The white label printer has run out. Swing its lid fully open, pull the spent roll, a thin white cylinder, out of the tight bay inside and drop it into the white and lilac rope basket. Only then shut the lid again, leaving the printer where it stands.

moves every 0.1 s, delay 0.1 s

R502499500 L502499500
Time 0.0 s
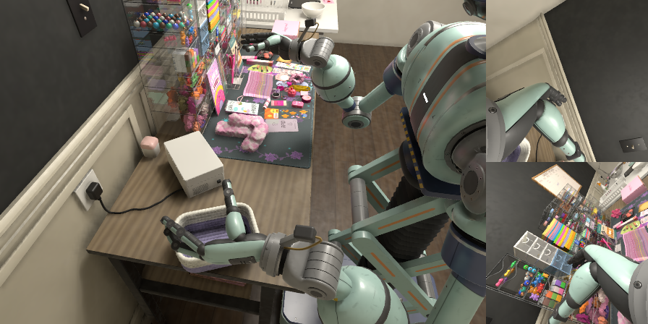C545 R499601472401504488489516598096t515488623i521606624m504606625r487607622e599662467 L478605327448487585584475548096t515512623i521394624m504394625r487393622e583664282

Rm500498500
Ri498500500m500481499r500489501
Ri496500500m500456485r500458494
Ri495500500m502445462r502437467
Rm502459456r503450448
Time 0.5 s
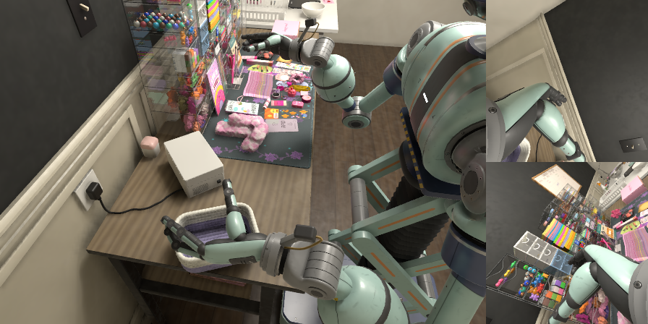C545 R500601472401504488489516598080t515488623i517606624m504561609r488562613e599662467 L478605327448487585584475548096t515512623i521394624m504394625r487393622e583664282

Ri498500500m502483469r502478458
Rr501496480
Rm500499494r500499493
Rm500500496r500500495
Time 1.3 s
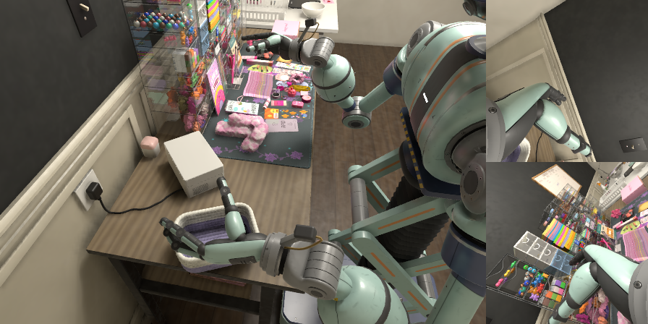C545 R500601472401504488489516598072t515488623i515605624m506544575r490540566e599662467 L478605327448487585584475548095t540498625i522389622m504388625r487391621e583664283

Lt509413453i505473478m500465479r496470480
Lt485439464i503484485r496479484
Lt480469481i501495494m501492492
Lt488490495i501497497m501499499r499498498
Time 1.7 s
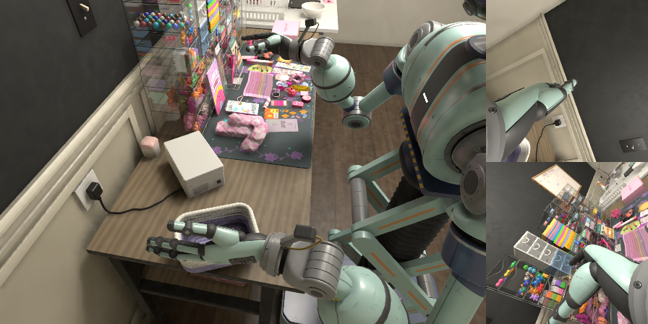C545 R500601472401504488489516598072t515488623i515605624m506544575r490540566e599662467 L478605327448487585584475548034t566403578i527360601m504349604r483358601e583664283

Lt496504507i501508507m500524517r501512510
Lt491511513i502519515m500582518r504560521
Lt484517516i502525518m501606478r507598492
Lt477517512m501579442r506586449
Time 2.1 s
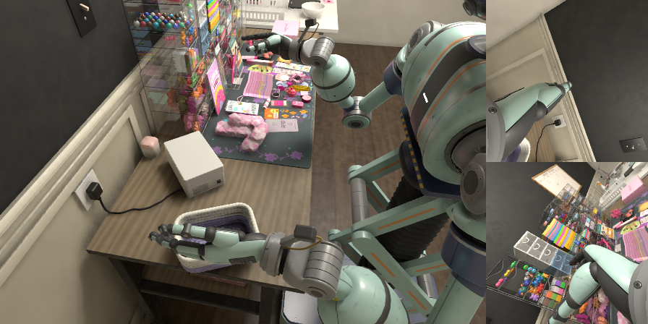C545 R500601472401504488489516598072t515488623i515605624m506544575r490540566e599662467 L478605327448487585584475548000t550409589i529377614m504430619r485421620e583664282

Lt482512506i501510505r505542439
Lt491506501i500507503r501506464
Lm500499493
Lt500502501
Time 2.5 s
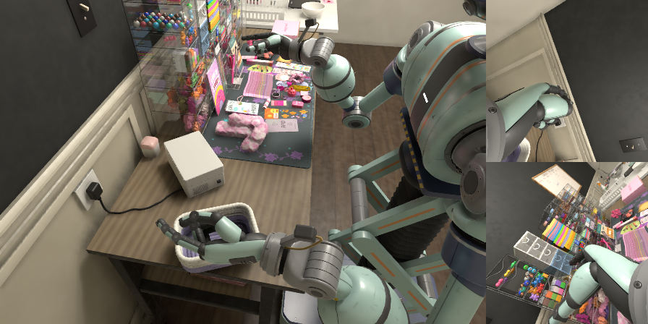C545 R500601472401504488489516598072t515488623i515605624m506544575r490540566e599662467 L478605327448487585584475548000t533420595i529388620m505460566r490463560e583664282

R500501497503498501500t500504501i500497501 L502501504497501500500t500502500r500500499
R499505493508495501500t500507502i500493502 L505504511492502501500
R497508490512493501500t500509501i500490501 L508506517487503501500
R497510489515492502500t500510500i500490500 L509508521485504501500
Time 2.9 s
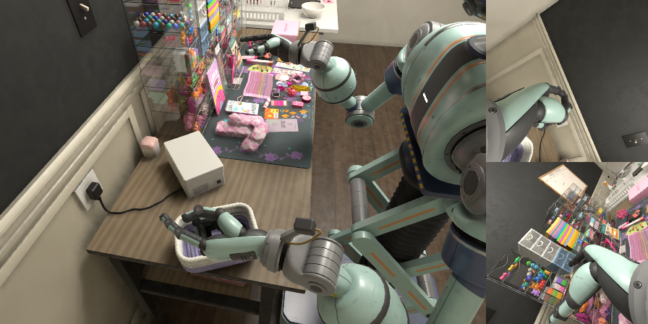C545 R498603469402505483483506598062t515494625i515598626m506544575r490540566e604662469 L480607331450496587585480548000t533422594i529390621m505459564r490463559e582663281

R496511488516491502500t500510499i500490497 L509508523484504501500
R496511487516490502500t500509494i500491492e516492517 L509509524484504501500
R496510487516490502500t500508492 L509509524483504501500
R496510488516490502500t500504493i500496492 L509509524483504501500
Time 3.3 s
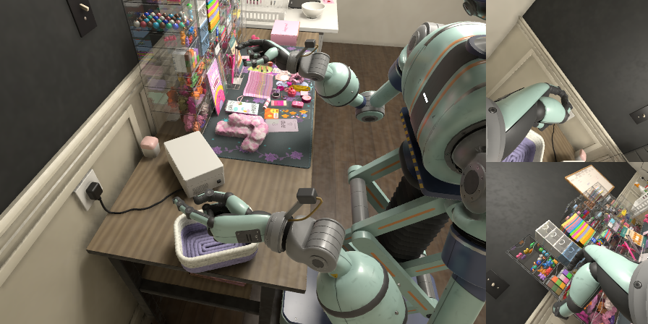C545 R496608463405507470470482594042t516507620i516585619m506544575r490540566e614659475 L483612342455517588588493546000t533422594i529390621m505459564r490463559e578661278

R497510488515490502500t499503494 L509508524483505501500
R497511487516491501500t500504498i500496499m500500499 L509508525484505501500
R496510487516491502500t500510497i500491499m500500497r500500497 L509509525483504501500
R495511487516490502500t500500498i499500499m501500500r500500499 L509509526483504501500
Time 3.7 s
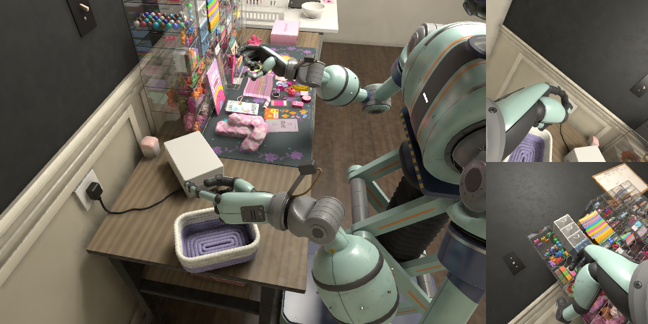C545 R495612458409513461459463584036t515511615i516581615m506544574r490540566e618656480 L486616351460535585591504542000t533422594i529390621m505459564r490463559e573659278

R496511487515490502500m500500501r500500501 L509509525483504501500e472492507
R497510487516490502500 L510509525484505501500
R496510487516491502500i500502500r500500501 L510509525484505501500
R496511487516491502500 L510510526483504501500
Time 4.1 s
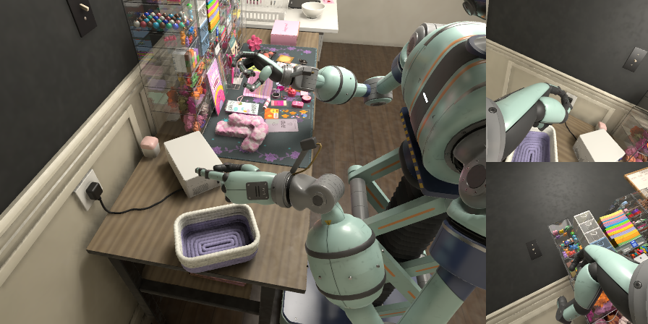C545 R492617453415520452450444566037t515511613i515582614m506544574r490540566e620652485 L490621361464554576593515534000t533422594i529390621m505459564r490463559e564657280

R496511487516490502500 L509511527483504501500
R496512487516490501500 L509511527483505501500
R496512486515491501500 L510512527483505501500
R496513486515490502500 L510513527483504501500
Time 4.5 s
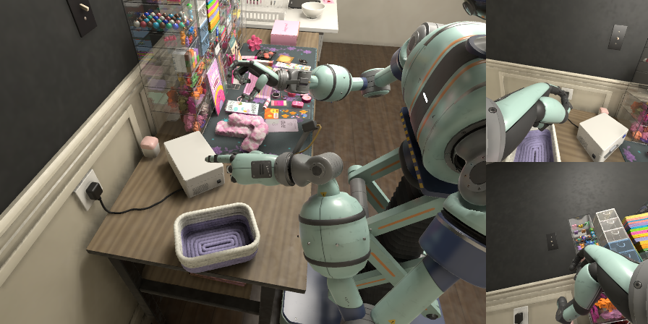C545 R490623447421531447443430544038t515511613i515583614m506544574r490540566e618647491 L493627372467571562594524523000t533422594i529390621m505459564r490463559e554655288

R496514486516490502500 L510514527484504501500e479494525
R496514486516491502500 L510515528484504501500e480494525
R496515486516491502500 L510517528483504501500
R496517485516490502500 L511519529483505501500
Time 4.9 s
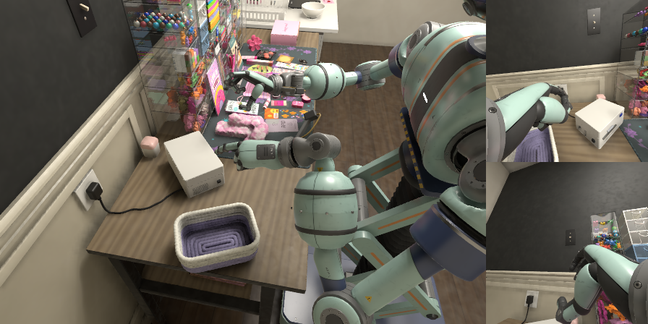C545 R487631440428543445441420515038t515511613i515583614m506544574r490540566e612641496 L497635384469585542595530510000t533422594i529390621m505459564r490463559e545653302

R496520485516490501500 L511522529484505501500
R496522485516490501500 L510524529484504501500
R496526484516491502500 L510527528485503501500
R495531484515491502500 L510529526487503500500e496498521
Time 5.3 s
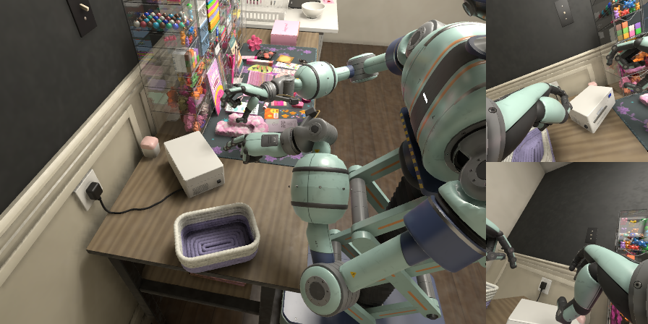C545 R485639434434553446442419490038t515511613i515583614m506544574r490540566e607637499 L501644395469592525595532498000t533422594i529390621m505459564r490463559e542653311

R495535483514491501500 L510531525488503500500
R495536484514491501500 L509530524489503501500
R497533486512493501500 L508527520490503501500
R498527488510495501500e482509486 L507522516492503500500
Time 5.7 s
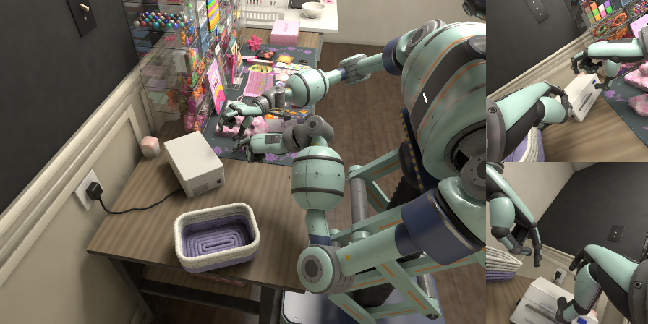C545 R483655428440562450447422466038t515511613i515583614m506544574r490540566e599637497 L504658405469595510594532489000t533422594i529390621m505459564r490463559e542653320

R499516492506497501500e486508488 L505513510495502500500
R501506496 L503505504
R501500500
R501499500500500500500
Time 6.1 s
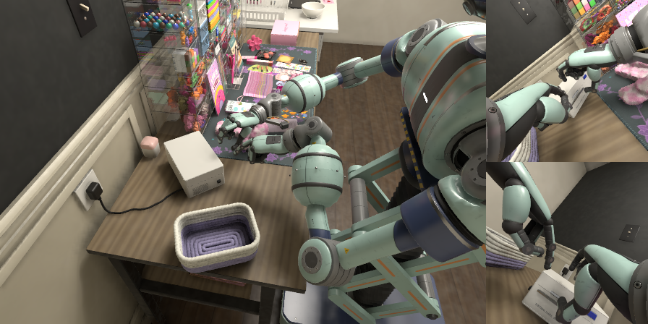C545 R482661425441565452449424459038t515511613i515583614m506544574r490540566e596639495 L505663408469595505594531485000t533422594i529390621m505459564r490463559e543653324

hold
hold
R502498500
R503498500 L502498499
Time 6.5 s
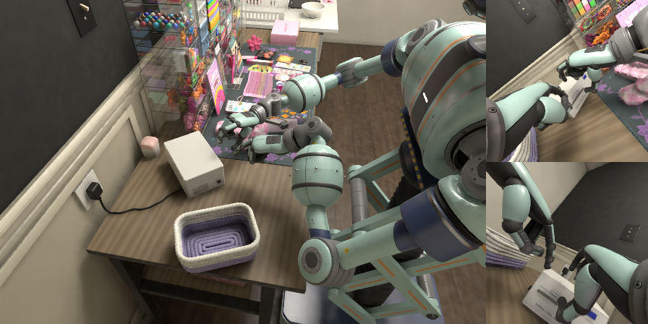C545 R482661425441565452449424459038t515511613i515583614m506544574r490540566e596638495 L505663408469595505594531485000t533422594i529390621m505459564r490463559e543653324

hold
L502499500
R501498500
hold
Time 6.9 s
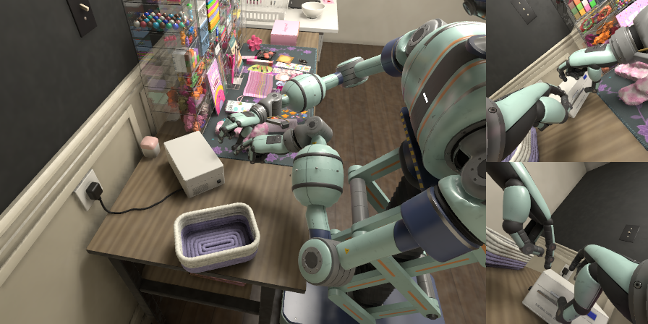C545 R483661425441565452449424459038t515511613i515583614m506544574r490540566e597638495 L505663408469595505594531485000t533422594i529390621m505459564r490463559e543653324

R500499499 L500500500
R497502498 L494505501
R493505497 L488510501500499500500
R491506496 L483514502
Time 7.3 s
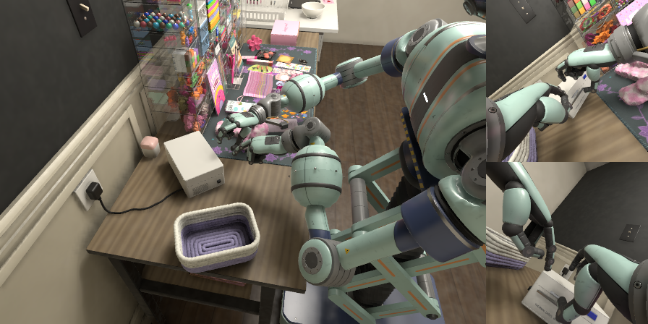C545 R481661425441565452449424459038t515511613i515583614m506544574r490540566e596639494 L504664408469595505594531485000t533422594i529390621m505459564r490463559e543653324

R490506495 L481516502500499500500
R490506495 L484514500e495496498
R489506495 L489511498e495497497
R491504496501499500500 L493509497e497498496
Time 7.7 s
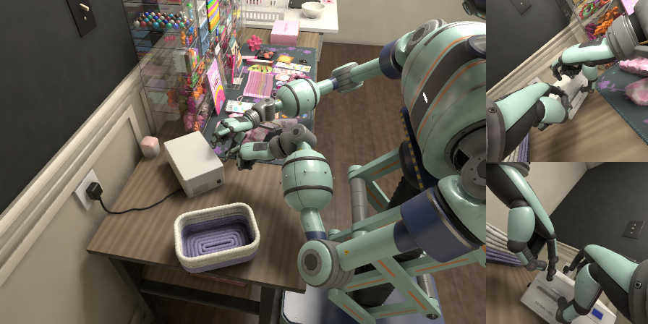C545 R476665423441565452449424459038t515511613i515583614m506544574r490540566e592641491 L496670409470595504594531487000t533422594i529390621m505459564r490463559e543653323

R494503496 L495509497
R495501496 L498509498
R495501496 L500511499
R495500497 L500512499i498498499
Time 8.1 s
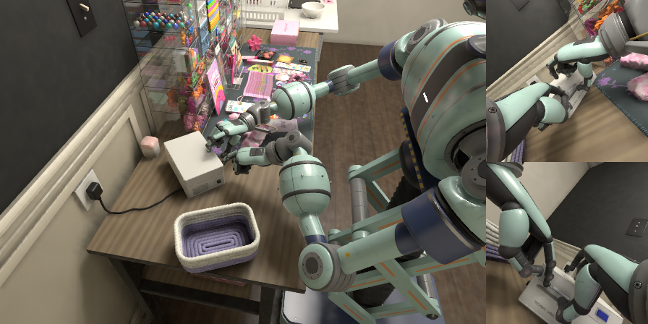C545 R473666421442566452449425458038t515511613i515583614m506544574r490540566e588642488 L494674408469595505594531486000t533422594i530391622m505459564r490463559e543653321

R496500497 L500513499
hold
R498500500 L497509498
L497508498i499502501
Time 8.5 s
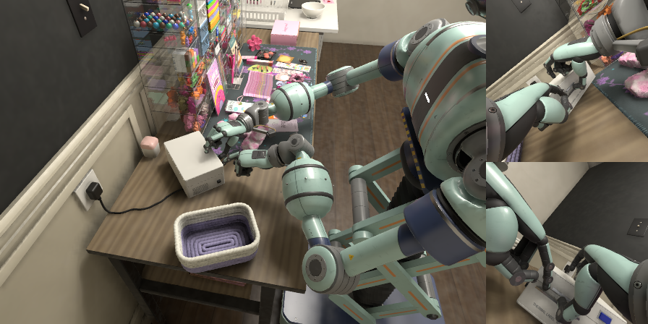C545 R472666420442566452450425458038t515511613i515583614m506544574r490540566e586642487 L495676408466594506593534486000t533422594i529386619m505459564r490463559e544655321

Li499503502
R500500500
Li498505502
R499501501 Li497507503
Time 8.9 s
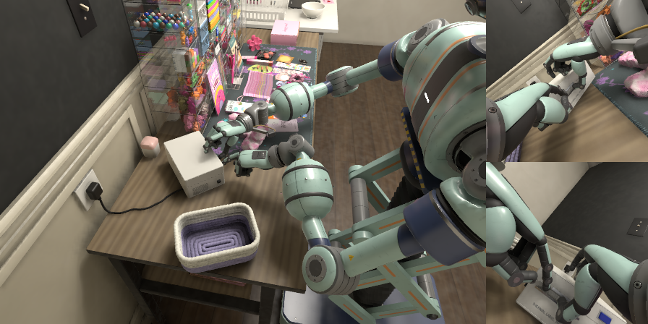C545 R472666420442566452450425458038t515511613i515583614m506544574r490540566e586642487 L495676408466594506593534486000t533422594i530385619m505459564r490463559e545655320

hold
R499501500
Li497509504
Li497510504
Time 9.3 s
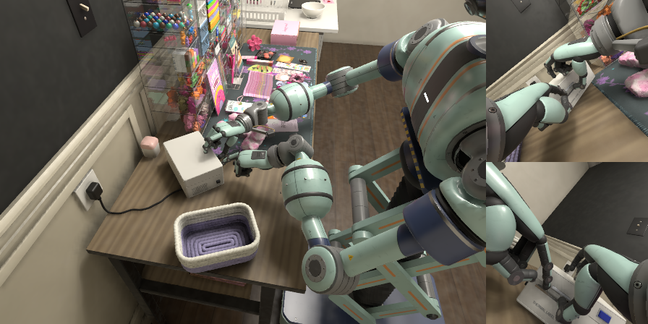C545 R471666421442566452450425458038t515511613i515583614m506544574r490540566e586643486 L495677408466594506593534486000t533422594i530384619m505459564r490463559e544655320

Li497512505
R499499499 Li497514505
R497499497 L500507498i497515505
R495499496 L500505499i499508503
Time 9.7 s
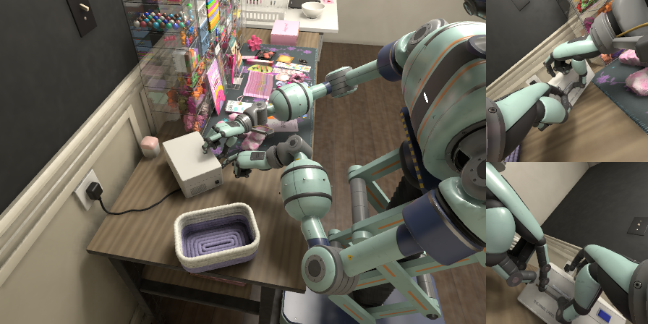C545 R471667420442566452449425458038t515511613i515583614m506544574r490540566e586643486 L494677408467594505593533486000t533422594i528389621m505459564r490463559e544655320

R495500497 L501507499i499508503
R496499498 L501508499
R499495499 L500508499
R500492500 L500509499
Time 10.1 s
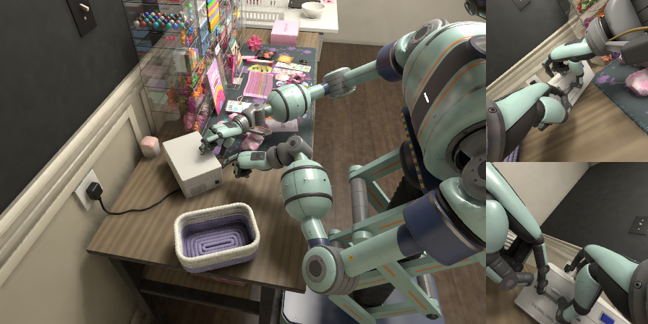C545 R469666419442566452449425458038t515510613i515583614m506544574r490540566e584643485 L494678408467594506593534487000t533422594i528388621m505459564r490463559e545655321

R500491500t500501500 Li500509503
R499491499 L500509498
R499491499t499502500
R499490499 Li500511503
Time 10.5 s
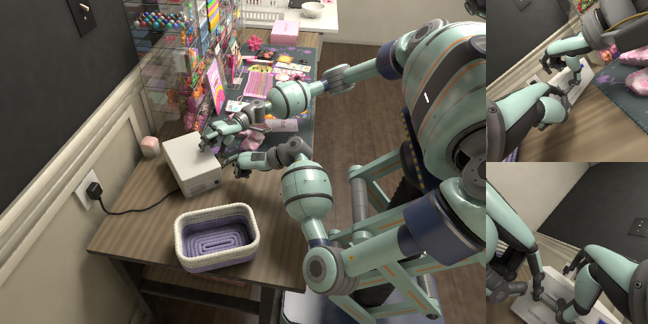C545 R468663419442566452449425458041t515508614i515583614m506544574r490540566e583640487 L494678408466594506593534487000t533422594i528386620m505459564r490463559e545655320

R500488499t500505498 Li500512504
R501493500 Li500514504
R501497500 Li500515505
Rt500501500 Li499516505
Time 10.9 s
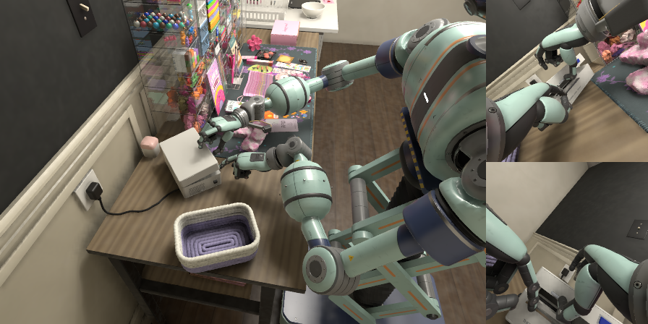C545 R468660419442566452449425458036t515512613i515583614m506544574r490540566e582638488 L494678408467594506593534487000t533422594i530384619m505459564r490463559e545655320

hold
Li498517505
Li498518506
Rt500499500 Li498519506
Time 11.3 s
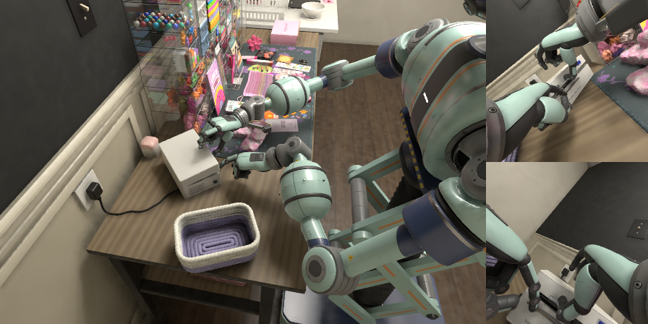C545 R468660419442566452449425458036t515512613i515583614m506544574r490540566e582638488 L493678408467594506593534487000t533422594i530384618m505459564r490463559e545655320

R501499499 Li498519506
Li497520506
R501498500 Li497521507
Li497522507
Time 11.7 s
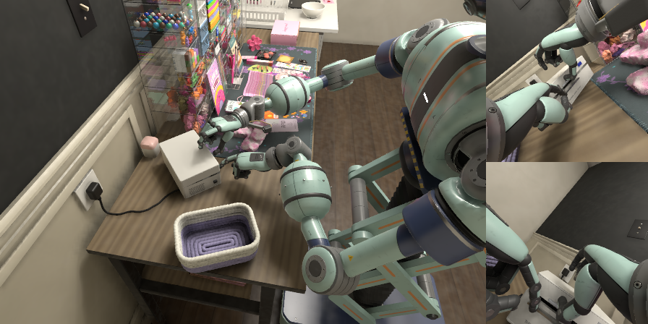C545 R468660419442566452449425458037t515511613i515583614m506544574r490540566e582637489 L493678408467594506593534487000t533422594i530385619m505459564r490463559e545655320

Li497522507
R501500500 L503506499i497524507
R501503501 L503501500i497525507
R500508502 L502495502i496526507
R499510502 L501486503499499498500i499503501
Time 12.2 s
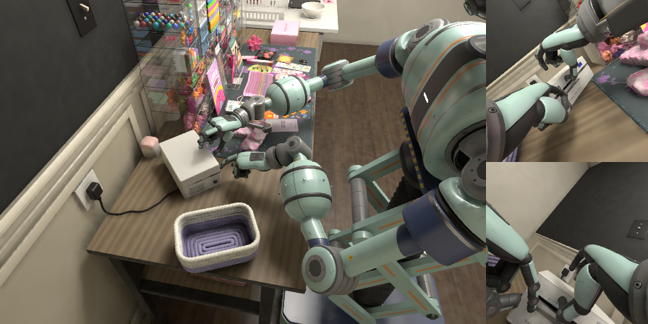C545 R468660419442566452449425458037t515511613i515583614m506544574r490540566e582638488 L494678408468594505594533487000t533422594i528399624m505459564r490463559e545655321

R499509501 L502479502i501488498e491492507
R498507500t500499501 L507475496i502486497e490492502
R496506499t499497501 L510473491i501491497
R495502497t499496502 L515473484i501493497
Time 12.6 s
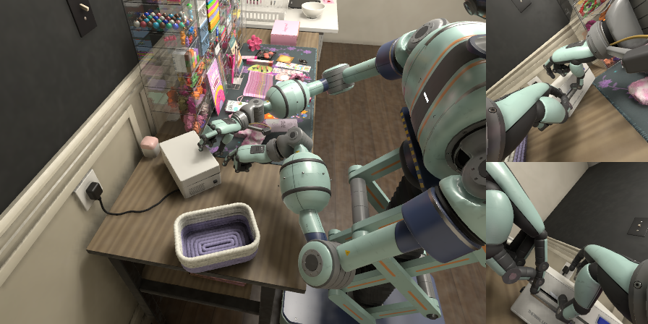C545 R468663420442566452449425458035t516514612i515583614m506544574r490540566e582640486 L495671408469595504594531487000t533422594i528398624m505459564r490463559e542653322

R495498496 L519475478i501495498
R495495496 L519480478
R497492497 L515485481
R498493498t498498501 L509491489i500499500
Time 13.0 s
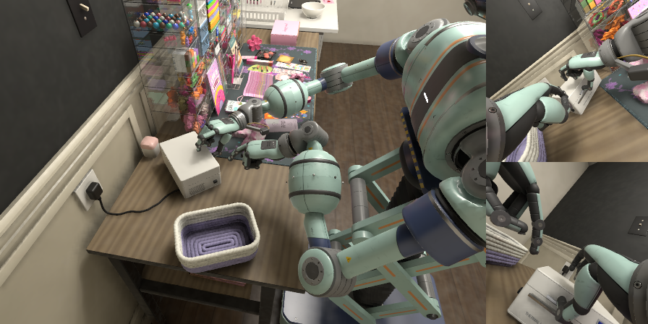C545 R466663419442566452449425458038t516511613i515583614m506544574r490540566e581639487 L502661400469595504594531487000t533422594i529391622m505459564r490463559e542653318

Rt498501501
hold
Rt497503500
Rt497504499
